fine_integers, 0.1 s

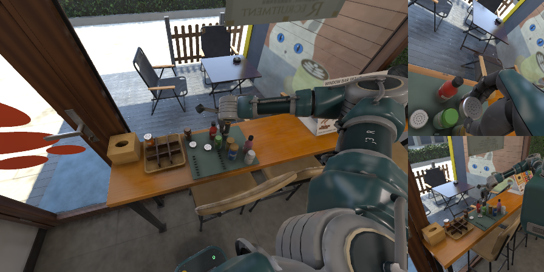R 531 -314 1100, 0 1 -100, 84 -54 0, 31, tips 15 25 124, 24 72 125, 5 70 125, -10 43 56, -22 42 51. Base. Head -25 50. Camera 124 -37 1615, 58 -27 -77, -42 -91 0
53113,-31430,109952,-27532,-15025,-25,3140,1481,2454,12384,2376,7204,12538,544,6985,12517,-978,4266,5572,-2193,4156,5086,0,0,0,-4325,8710

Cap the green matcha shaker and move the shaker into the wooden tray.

53069,-30600,106169,-27201,-15595,2,1609,1743,5100,11536,2187,5682,12149,544,5790,12017,-992,4215,5587,-2151,4136,5115,-4,0,-5,-4327,8708
